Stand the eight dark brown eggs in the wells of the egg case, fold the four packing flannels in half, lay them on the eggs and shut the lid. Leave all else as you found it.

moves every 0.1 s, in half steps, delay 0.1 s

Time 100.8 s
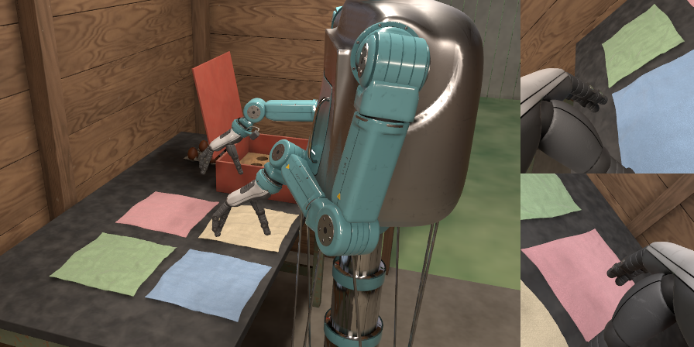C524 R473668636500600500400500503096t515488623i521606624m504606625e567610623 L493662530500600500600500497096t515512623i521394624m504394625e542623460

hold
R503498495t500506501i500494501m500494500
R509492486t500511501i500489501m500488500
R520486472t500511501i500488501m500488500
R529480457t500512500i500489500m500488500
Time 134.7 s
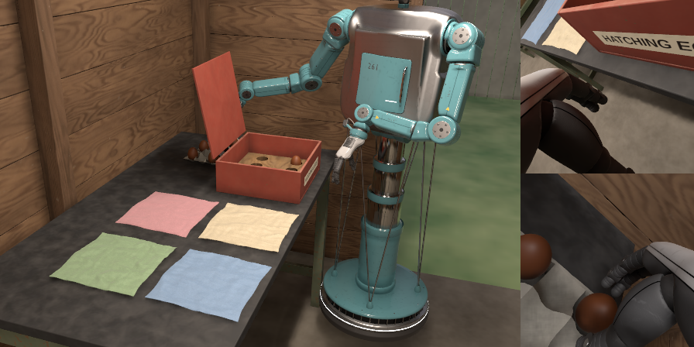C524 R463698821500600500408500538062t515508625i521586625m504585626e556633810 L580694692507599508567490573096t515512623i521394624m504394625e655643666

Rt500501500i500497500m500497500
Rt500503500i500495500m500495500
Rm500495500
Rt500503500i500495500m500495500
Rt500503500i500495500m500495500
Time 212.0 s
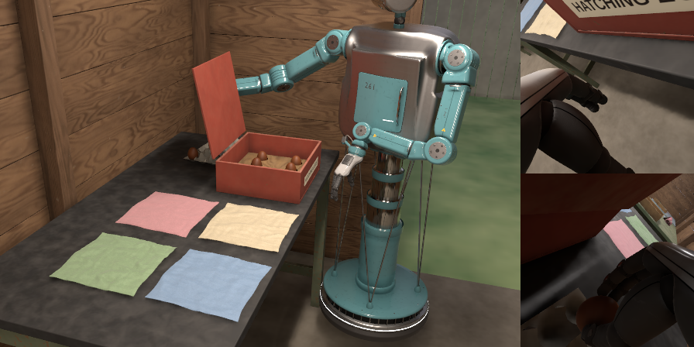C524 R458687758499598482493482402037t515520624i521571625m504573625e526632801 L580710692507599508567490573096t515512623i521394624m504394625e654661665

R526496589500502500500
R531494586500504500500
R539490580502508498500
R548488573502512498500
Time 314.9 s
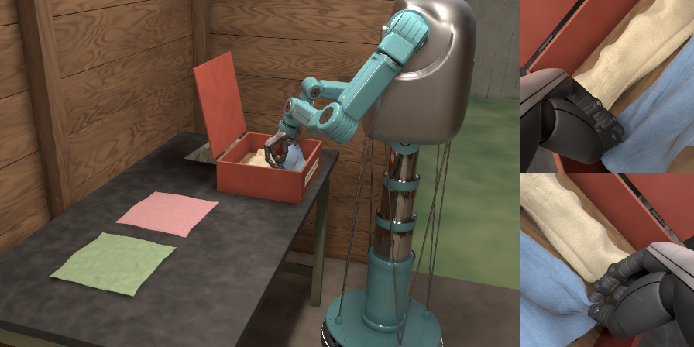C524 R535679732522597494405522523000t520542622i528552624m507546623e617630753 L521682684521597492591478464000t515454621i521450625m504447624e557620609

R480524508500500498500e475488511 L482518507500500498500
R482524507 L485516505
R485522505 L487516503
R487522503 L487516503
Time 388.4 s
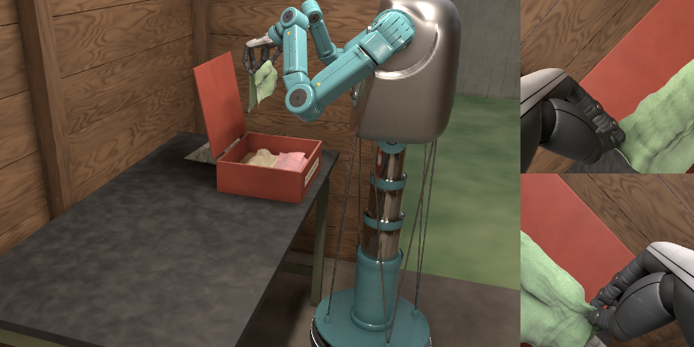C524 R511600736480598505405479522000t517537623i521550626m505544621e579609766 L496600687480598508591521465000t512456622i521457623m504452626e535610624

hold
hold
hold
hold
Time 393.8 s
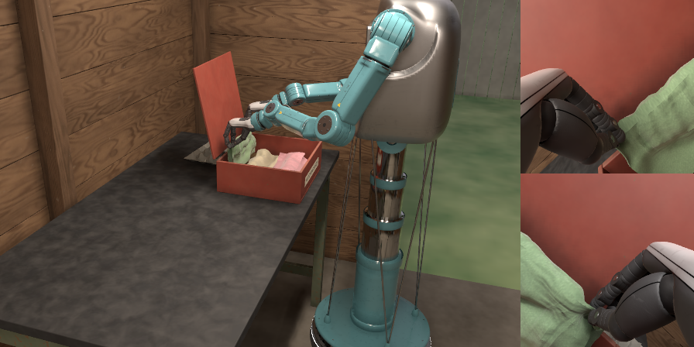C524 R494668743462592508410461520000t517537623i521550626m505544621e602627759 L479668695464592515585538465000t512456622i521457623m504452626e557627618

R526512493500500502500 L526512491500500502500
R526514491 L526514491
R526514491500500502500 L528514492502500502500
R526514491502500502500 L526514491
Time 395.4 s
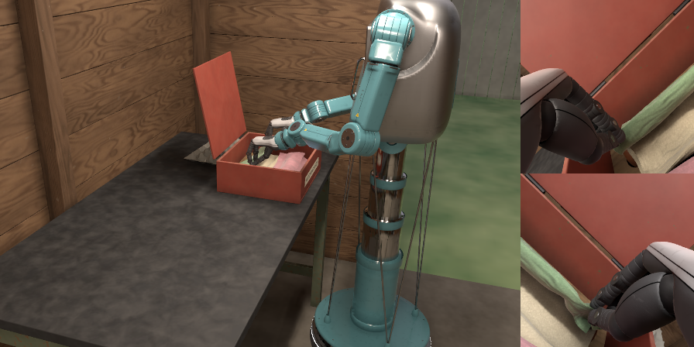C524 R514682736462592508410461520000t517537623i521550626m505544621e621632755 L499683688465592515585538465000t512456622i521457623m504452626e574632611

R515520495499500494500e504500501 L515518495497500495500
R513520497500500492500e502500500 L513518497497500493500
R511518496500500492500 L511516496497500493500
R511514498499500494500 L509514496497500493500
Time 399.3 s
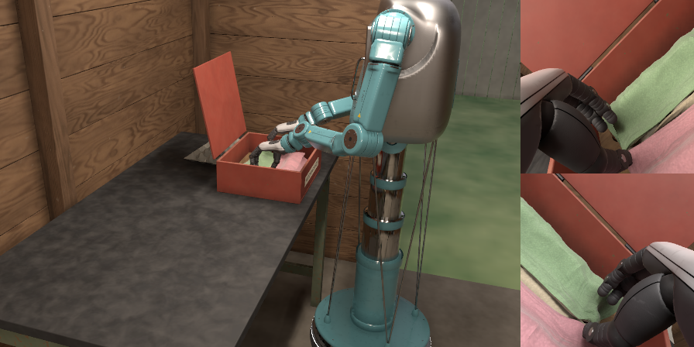C524 R521687734470595507407469521034t515522624i521572625m504571625e623632756 L506686686472595511588531464034t515478624i521429626m504429625e576632609

R502478500499500496500 L500480498499500496500
R502470500499500494500 L500472498497500493500
R502464498500500492500 L500464498497500493500
R502456500498500491500 L500454498497502493500
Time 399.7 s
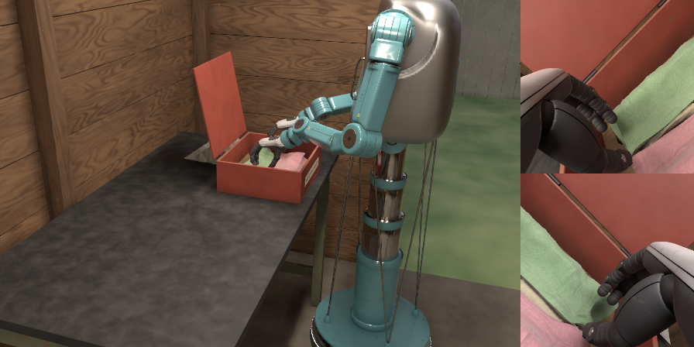C524 R521682734472596506406472521034t515522624i521572625m504571625e623632758 L506682686474596511589528463034t515478624i521429626m504429625e575632608

R502448502498500491500 L499446496498500491500
R501440504498500491500e483490523 L499440496496500491500
R501436506498500491500e479490524 L497436495496500491500
R501438506498500489500e478490518 L497438495496500491500e468490497
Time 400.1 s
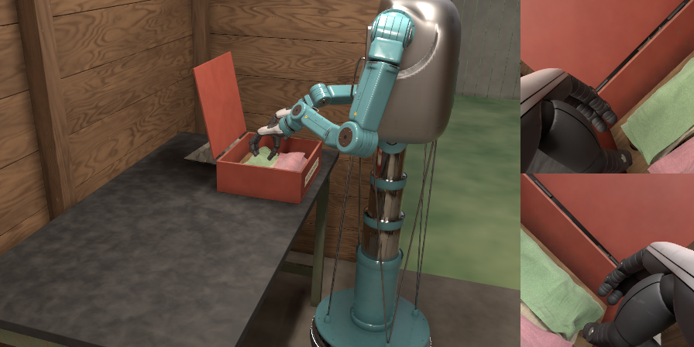C524 R522671735478598505405478521034t515522624i521572625m504571625e621630762 L506671685480598509590522462034t515478624i521429626m504429625e571630606

R501440504498500489500e475492513 L497440495498500491500e467488499
R499448504e478492510 L497450495497500493500
R500464502499500496500 L498464498497500495500
R500480502 L500480500
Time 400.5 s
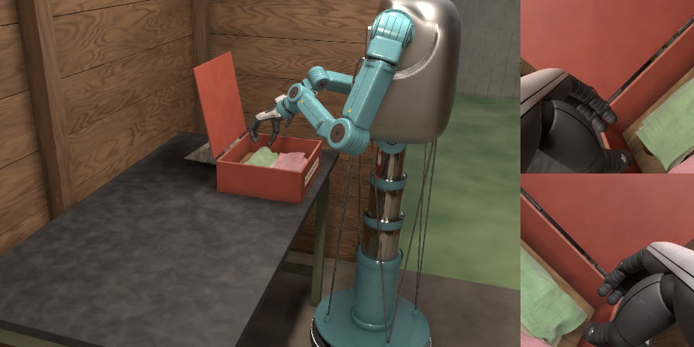C524 R522659735485599503404484521034t515522624i521572625m504571625e616628765 L506659684486599506591516462034t515478624i521429626m504429625e565628605

R500492500500500498500 L500492500
hold
R500500500
hold
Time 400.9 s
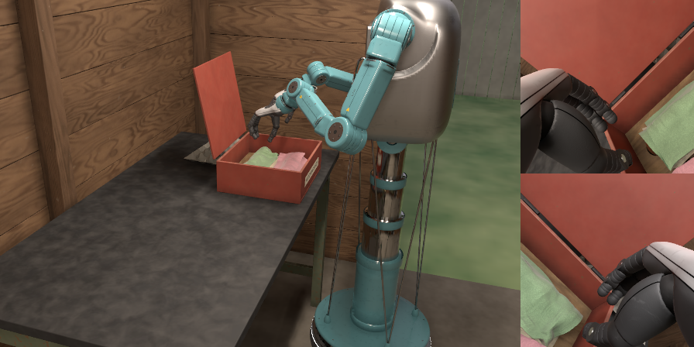C524 R522656736486599503403486521034t515522624i521572625m504571625e615628765 L506656684487599506591514462034t515478624i521429626m504429625e563628606

R500496500 L500496500
R500486500e508494483 L500486500e516494512
R500470500e512482470 L500470500e529482518
R500456500e511470468 L500456500e528470520
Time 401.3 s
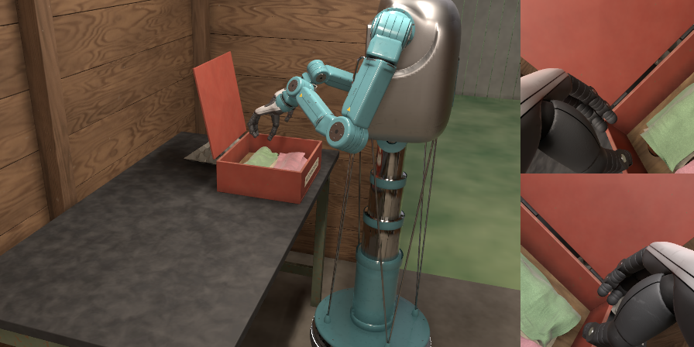C524 R522654736486599503403486521034t515522624i521572625m504571625e615628764 L506654684487599506591514462034t515478624i521429626m504429625e564628607

R500448500e506466471 L500448500e522466521
R500450500e505466475 L500450500e519466518
R500458500e506466481 L500458500e516466513
R500462500e505464485 L500462500e514464511
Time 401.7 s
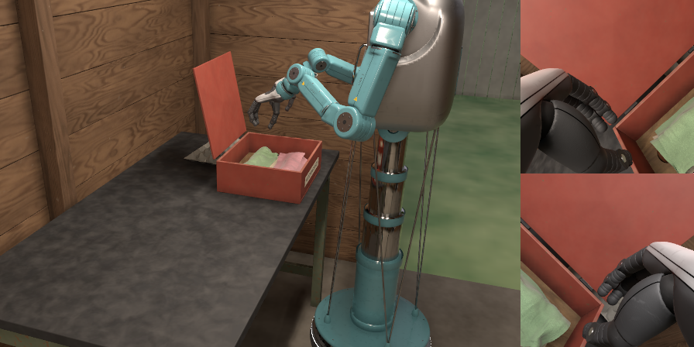C524 R522643736486599503403486521034t515522624i521572625m504571625e617621758 L506643684487599506591514462034t515478624i521429626m504429625e570621611

R500460500e506464483 L500460500e514462511
R500460500e506462483 L500458500e514462511
R500458500e504462480 L500458500e516462513
R500460500e504464478 L500460500e517462516
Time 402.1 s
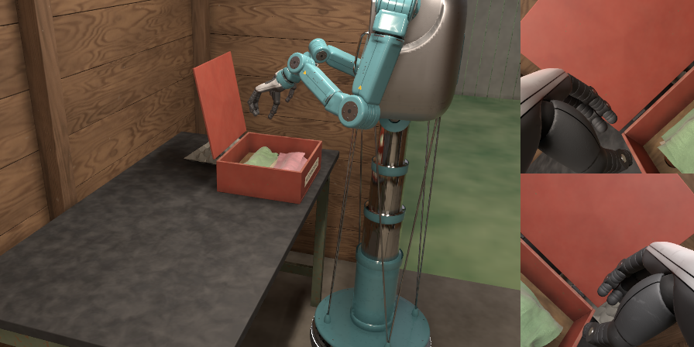C524 R522634736486599503403486521034t515522624i521572625m504571625e618613754 L506634684487599506591514462034t515478624i521429626m504429625e573613613

R500468500e509464477 L500468500e519464514
R500482500e509474477 L500482500e520474512
Re506490483 Le514490511
hold
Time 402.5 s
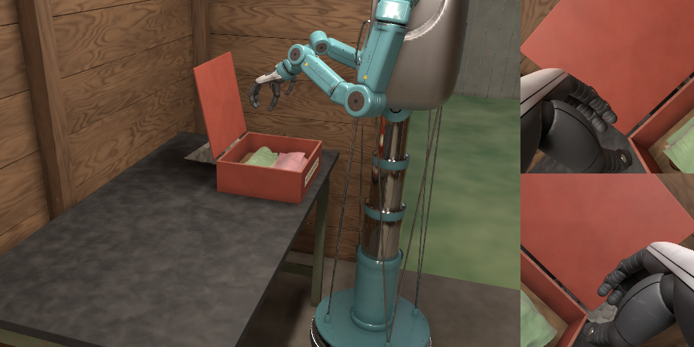C524 R522629736486599503403486521034t515522624i521572625m504571625e619605750 L506628684487599506591514462034t515478624i521429626m504429625e577605616

L500500500
hold
hold
R502498502e500498510 L490490498505500497500t500504500i500495500m500495500e480494490
R504498509498502500500e500496518 L476478497509500494500t500505500i500494500m500494500e459488481
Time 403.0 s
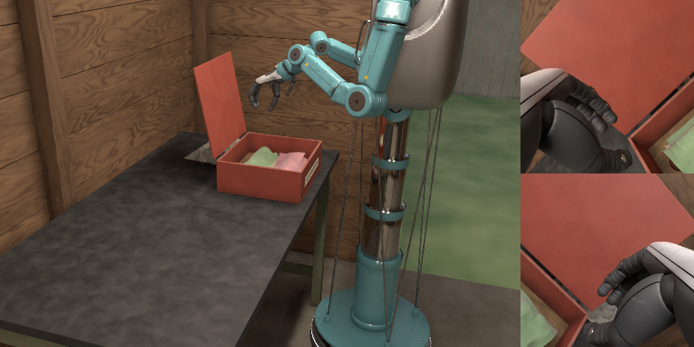C524 R522629736486599503403486521034t515522624i521572625m504571625e620606749 L506629684487599506591514462034t515478624i521429626m504429625e577606617

R505498515498502498500e502496519 L455462493514500491500e446484487
R508496520 L438448491519498488500e441480498
R511496525499502496500 L429438489524498485500m500499500
R513498527 L427434489526498485500
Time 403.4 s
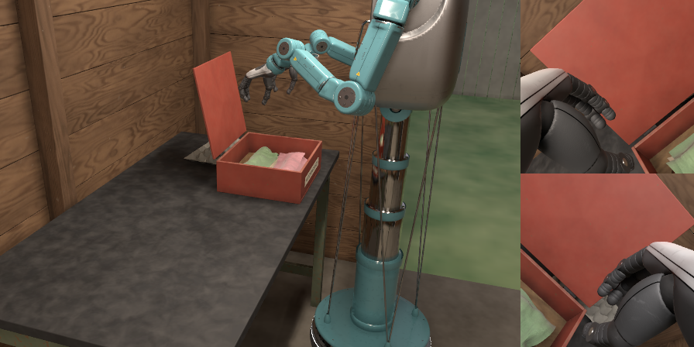C524 R524628739487599503403487522034t515522624i521572625m504571625e620605752 L497621683493599516592512464045t515483624i521423626m504423625e567602614

R513498527499502496500 L425434488528498485500
R511496527499502496500 L422434490528498485500
R511494527499502496500 L422434490526498485500
R510496529 L424436490525498487500
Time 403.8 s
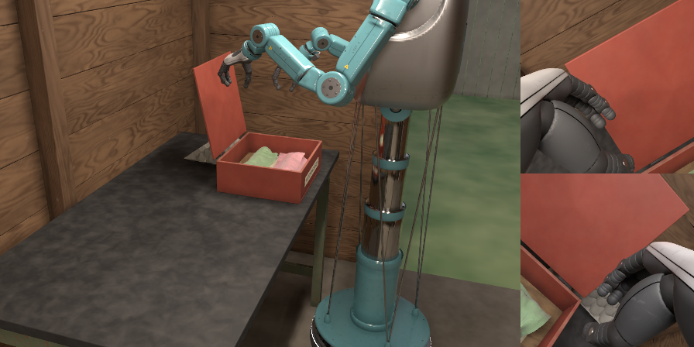C524 R526627744490600502403490524034t515522624i521572625m504571625e622604756 L482607681504594535594508467045t515483624i521423626m504423626e554596616

R513498527501504496500 L428444493525498487500
R513496527499504496500 L429454497523498488500
R511496527 L431468506519498490500
R511496527499502496500 L434480513514498491500
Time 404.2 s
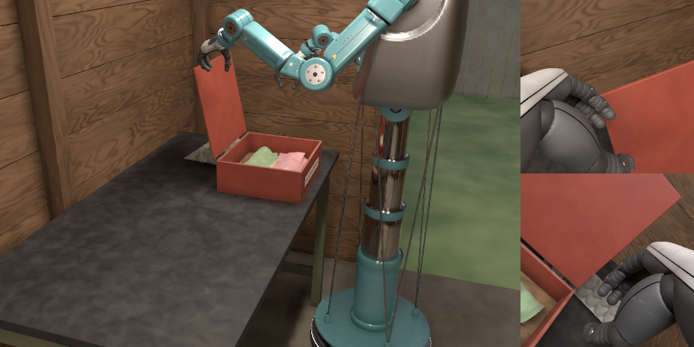C524 R529627750493600502404493526034t515522624i521572625m504571625e623603759 L466594680513585551595504469045t515483624i521423626m504423626e541587619

R512496529 L437488518512500492500
R513496527499502496500 L443494519512500492500e458446516
R513498527 L455504519508498493500e469456512
R511498527499502496500 L469514520505498497500e480470516
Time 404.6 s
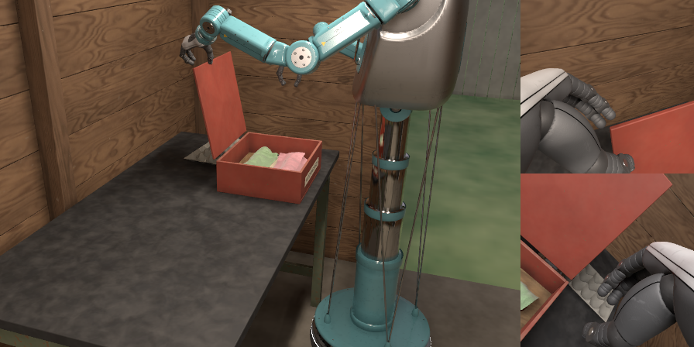C524 R532626756496600501404495528034t515522624i521572625m504571625e625602762 L453591684519578560595501469045t515483624i521423626m504423626e531575624

R513496527499504496500 L486522526
R513496527 L497526526
R511498525498502498500 L501528525
R510496522499502496500 L502524521
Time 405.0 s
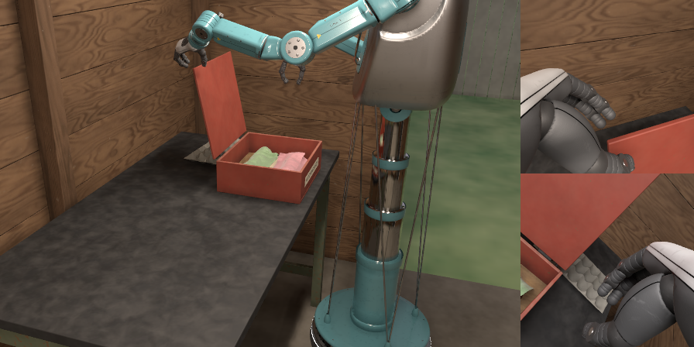C524 R534625762498600500404498529034t515522624i521572625m504571625e627601766 L449595689520576562595500469045t515483624i521423626m504423626e529571628

R507496518 L505522517
R503498513 L505522515
L505520515
L505518515
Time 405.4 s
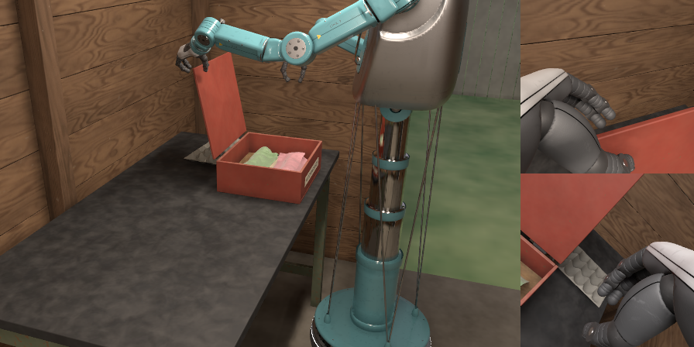C524 R536625766500600500405500530034t515522624i521572625m504571625e627600768 L449600693520576561595500470045t515483624i521423626m504423626e530572630

L504514511
L503508507
L501504504
hold
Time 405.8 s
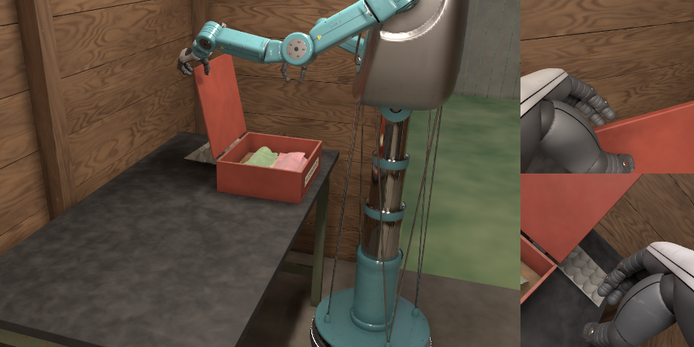C524 R536625766500600500405500530034t515522624i521572625m504571625e627600768 L450603696520576561595500470045t515483624i521423626m504423626e530573632

hold
hold
Lt500495500i500506500m500505500
hold
Lt500495500i500506500m500505500
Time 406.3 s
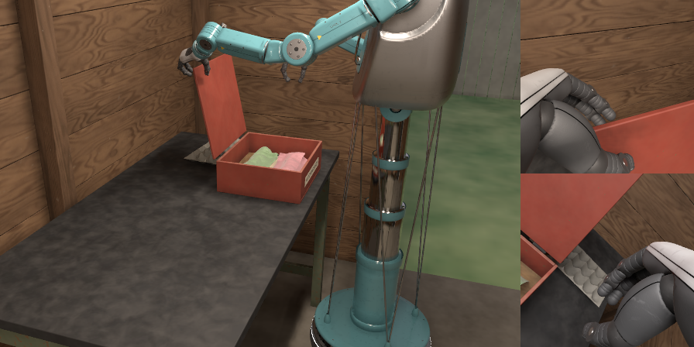C524 R536625766500600500405500530034t515522624i521572625m504571625e627600768 L450603696520576561595500470041t515481624i521426626m504425626e530573632

Lt500495500i500506500m500505500
Li500506500m500505500
Lt500496500i500506500m500505500
Lt500496500i500506500m500506500
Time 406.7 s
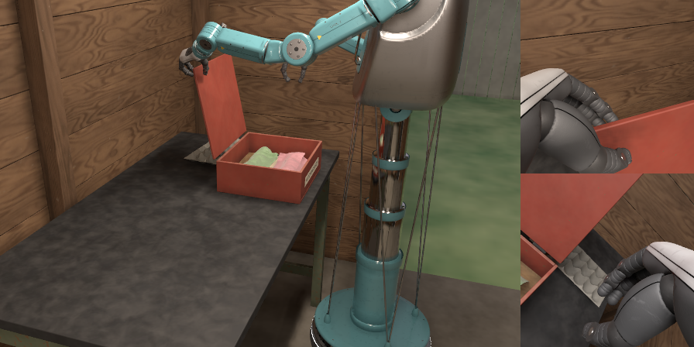C524 R536625766500600500405500530034t515522624i521572625m504571625e627600768 L450603696520576561595500470029t515476624i521433626m504431626e530573632

Lt500495500i500506500m500506500
Lt500495500i500506500m500506500
Lt500495500i500506500m500506500
Lt500495500i500506500m500506500
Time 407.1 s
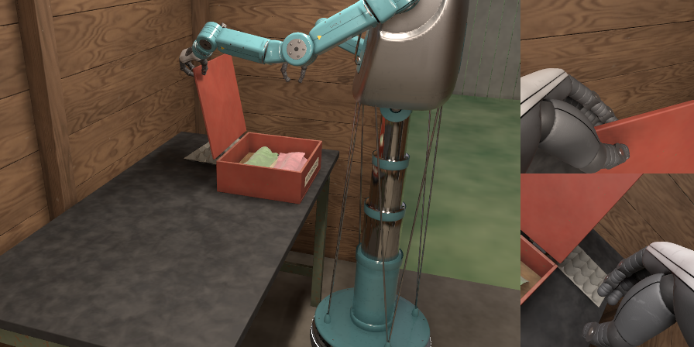C524 R536625766500600500405500530034t515522624i521572625m504571625e627600768 L450603696520576561595500470016t515471625i521440626m504438626e530573632

Lt500495500i500507500m500506500
Lt500495500i500507500m500506500
Lt500495500i500502499m500506500
Lt500496499i500506498m500501499
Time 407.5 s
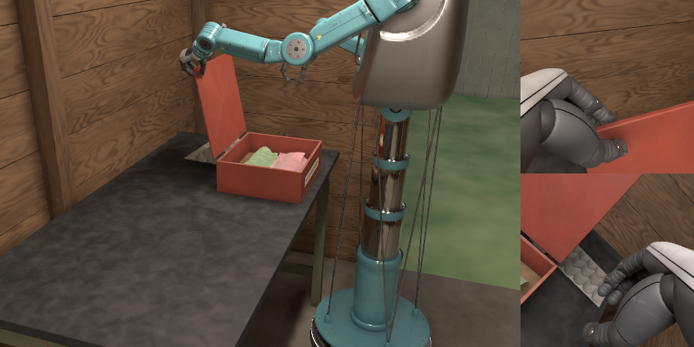C524 R536625766500600500405500530034t515522624i521572625m504571625e627600768 L450603696519576561595500470006t515466625i521445627m504446626e530573632

Lt501490496i499510496m500502498
Lt502483494i499514495m500504497
Lt502482493i498515494m500505497
Lt502482494i498516494m501505498
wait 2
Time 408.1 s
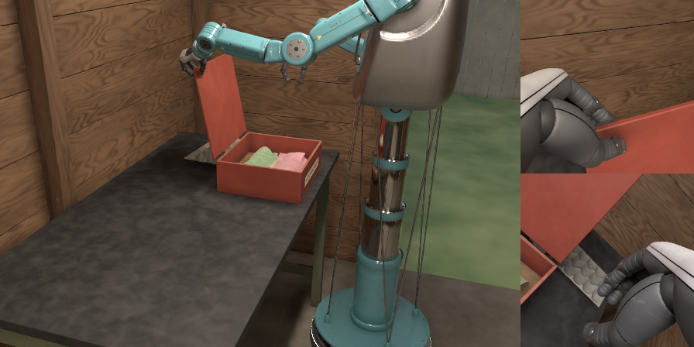C524 R536625766500600500405500530034t515522624i521572625m504571625e627600768 L450603696520576561595500470003t515464624i520446626m504447625e530573632

hold
L502500498
L507498497500500502500
L511498496
L516498493501500504500
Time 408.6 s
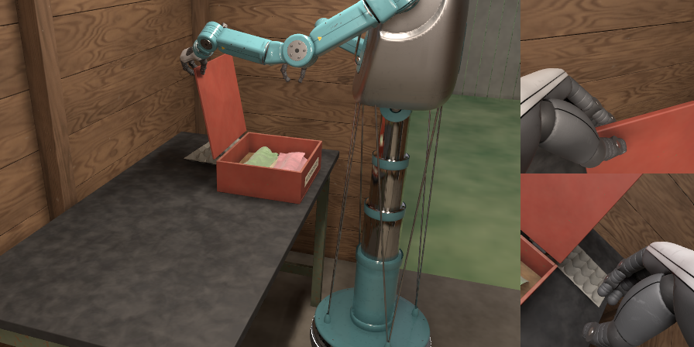C524 R536625766500600500405500530034t515522624i521572625m504571625e627600768 L451603696519577561595501470003t515465624i519447626m505447625e531574632

L520496492503500507500
L522496490503500507500e520530473
L526496491503500507500e520528465
L531496490503500507500e523530466
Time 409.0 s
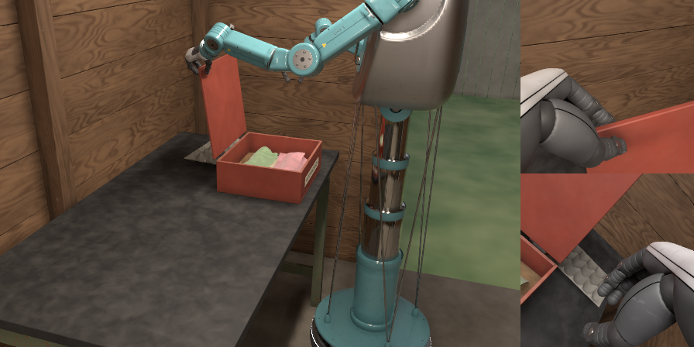C524 R536625766500600500405500530034t515522624i521572625m504571625e627600768 L455602694515577562595505470003t515465624i519447626m505447625e535580628

L535496489502500509500
L537496489504500509500
L537498487504502509500t501481493
L535498489504502509500
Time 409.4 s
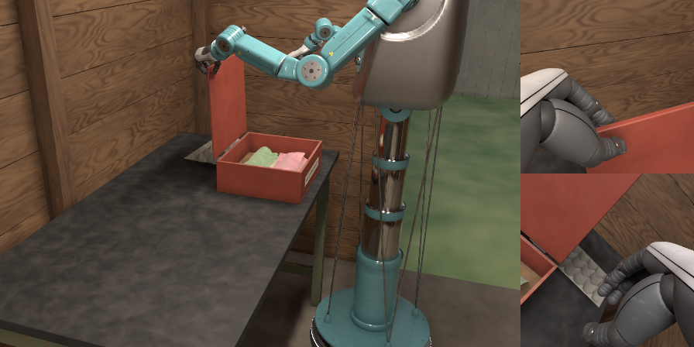C524 R536625766500600500405500530034t515522624i521572625m504571625e627600768 L462601692510576564595512471003t515465624i519447626m505447625e541587621

L533500489502500509500
L531500490502500509500
L526502491503500507500
L520502494501500504500
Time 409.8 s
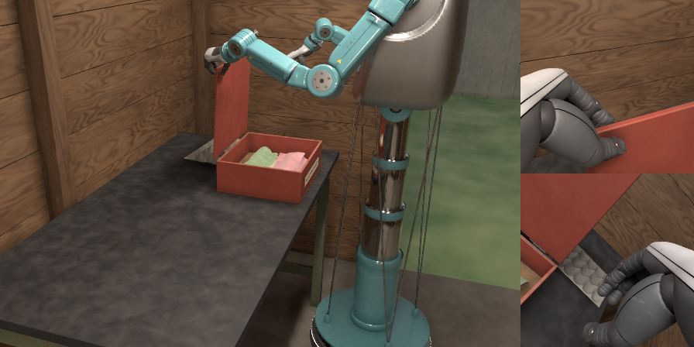C524 R536625766500600500405500530034t515522624i521572625m504571625e627600768 L469601690505575566594519471003t514465624i519447626m505447625e548592617

L513500497502502502500
L507500497502502502500
L502500498
hold
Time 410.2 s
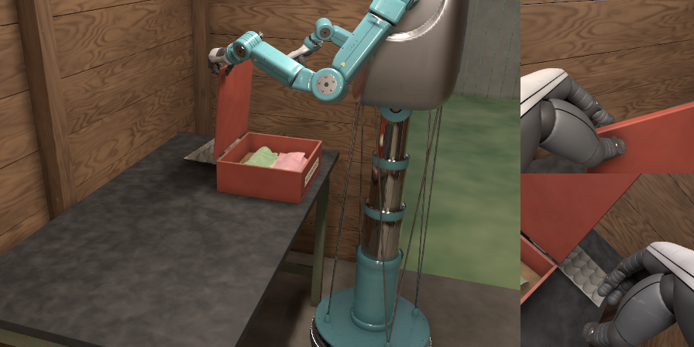C524 R536625766500600500405500530034t515522624i521572625m504571625e627600768 L472601689504575567593522471003t514465624i519447626m505447625e551594615

hold
Ri500501500 L504500499500500502500
Rt501506499i500498500m500498500 L511502496
Rt500502500i500499500 L522502492501500504500
Rt500504500 L529504490503500507500
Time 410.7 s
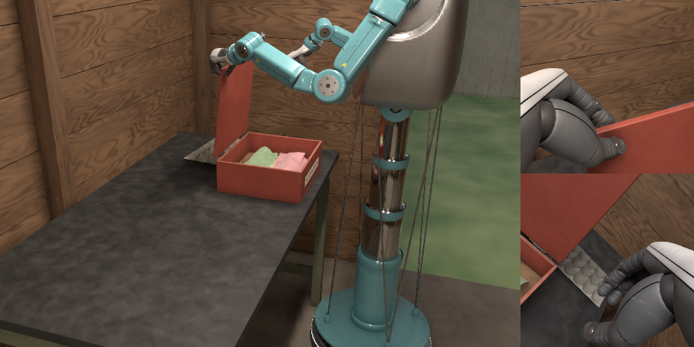C524 R536625766500600500405500530031t515525624i521571625m504570625e627600768 L473601689503575567593523471003t514465624i519447626m505447625e552595614

Rt501510498i500494499m500496499 L537506487504500511500
Rt500499500i500501500m499500500 L546508485503500513500
Ri500500501 L552512484505500513500
L555514483505500515500
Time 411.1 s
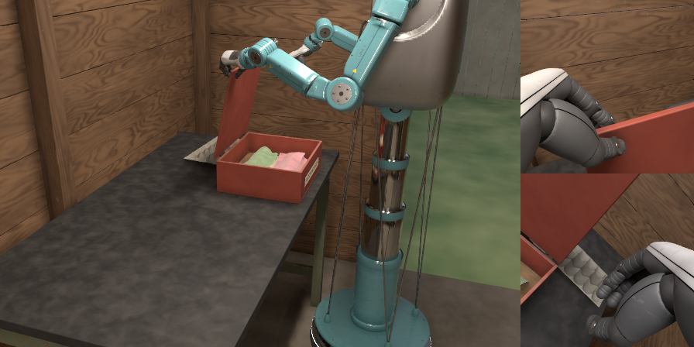C524 R536625766500600500405500530024t516529623i521569625m504568625e627600768 L482603686496573568591531472003t514465624i519447626m505447625e561599610

L557518483505502515500t503481493m499504498
Rm501500500 L557520483505502515500
L555522483505500515500
L554524485505500515500m500503499
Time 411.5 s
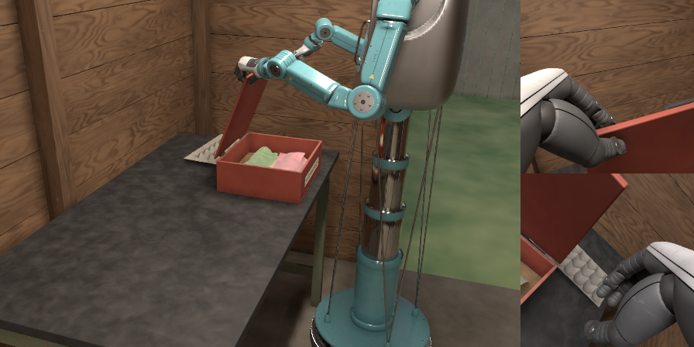C524 R536625766500600500405500530030t515525624i521570626m504569625e627600768 L494606682488569571586543473003t514465624i519448626m503447625e576603603

L552526484505502515500
L552530484505502515500
L550532484505500515500
L550534486505500515500
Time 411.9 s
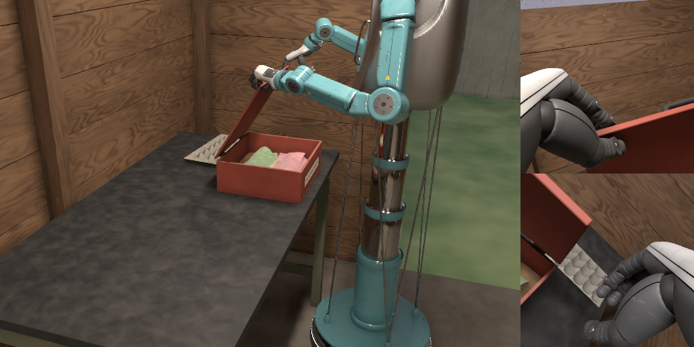C524 R536625766500600500405500530030t515525624i521570626m505569625e627600768 L505612679480564574580554475003t514465624i519448626m503447625e588602594

L548536487505500515500
L546538487505502513500
L546540487505502513500
R500500500 L543542489505500515500
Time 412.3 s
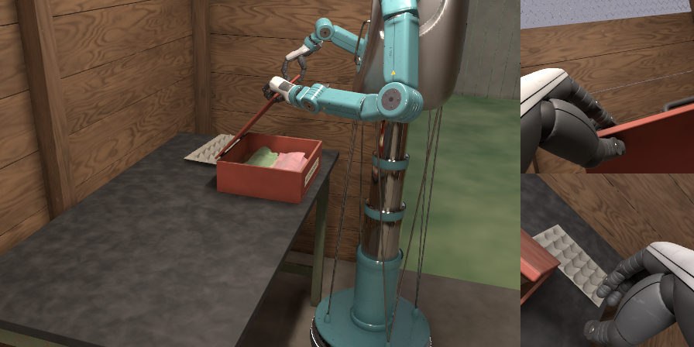C524 R536625766500600500405500530030t515525624i521570626m505569625e627600768 L515620675473559576574564477003t513465624i519448626m503447625e592597582

R500500490 L541542488505500515500t505480493i501512495
R501498476498500498500 L539544490505500515500
R502498453 L537544491505500515500
R501498437499500496500 L537544491505502515500i498510496m501503499
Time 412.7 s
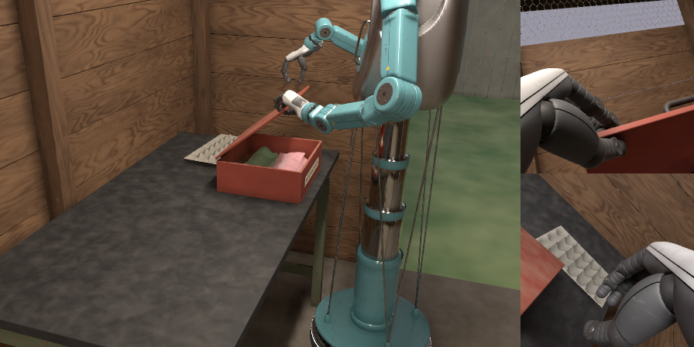C524 R536624762501600499405501530030t515525624i521570626m505569625e627601767 L523629672466552578566573480003t514466625i522449626m503447625e589592575

R502498423499500496500 L534544493505502515500
R501498418499500496500 L529540496503502513500
R503498417499500496500 L526536495504502511500
R503496417497500495500 L521532496504500509500
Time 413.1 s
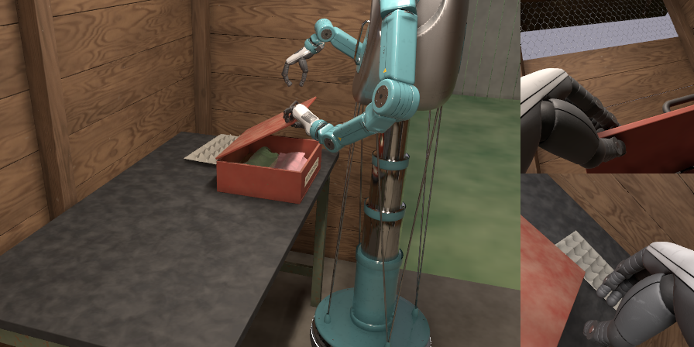C524 R536624746504600499405504530030t515525624i521570626m505569625e623604759 L530638670461546580557580482003t513466625i521449626m504446626e588593577

R501496418497500495500e470506465 L516526499502500509500
R501498418499500496500e464498484 L512520500501500506500t506479492
R499502424499500496500e462492498 L510514500
R498506432497500495500e460490504 L508508502502502502500
